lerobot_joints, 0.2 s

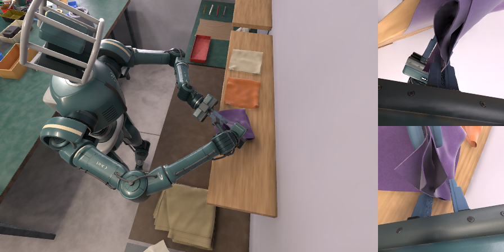R joints 93 25 -85 64 108 -52 -112, 665 -37 1188, 39 63 -67, 39 54 75, 30. L joints 70 31 -72 109 10 -48 32, 590 -12 1214, 85 -51 -15, 50 69 53, 3. Torso joints 497. Base. Camera 526 -489 1929, -9 52 -85, 99 17 0
{"right_j1.pos": 93.4, "right_j2.pos": 24.8, "right_j3.pos": -85.2, "right_j4.pos": 63.6, "right_j5.pos": 108.2, "right_j6.pos": -51.8, "right_j7.pos": -112.0, "right_grip.pos": 27, "left_j1.pos": 70.2, "left_j2.pos": 30.6, "left_j3.pos": -71.7, "left_j4.pos": 108.6, "left_j5.pos": 10.3, "left_j6.pos": -47.6, "left_j7.pos": 32.0, "left_grip.pos": 3, "t1.pos": 497.4, "forward.pos": 0.0, "left.pos": 0.0, "turn_left.pos": 0.0}

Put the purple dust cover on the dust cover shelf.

{"right_j1.pos": 93.3, "right_j2.pos": 23.5, "right_j3.pos": -84.8, "right_j4.pos": 61.4, "right_j5.pos": 108.4, "right_j6.pos": -52.3, "right_j7.pos": -113.0, "right_grip.pos": 25, "left_j1.pos": 70.2, "left_j2.pos": 30.6, "left_j3.pos": -71.7, "left_j4.pos": 108.6, "left_j5.pos": 10.3, "left_j6.pos": -47.6, "left_j7.pos": 32.0, "left_grip.pos": 4, "t1.pos": 497.4, "forward.pos": 0.0, "left.pos": 0.0, "turn_left.pos": 0.0}
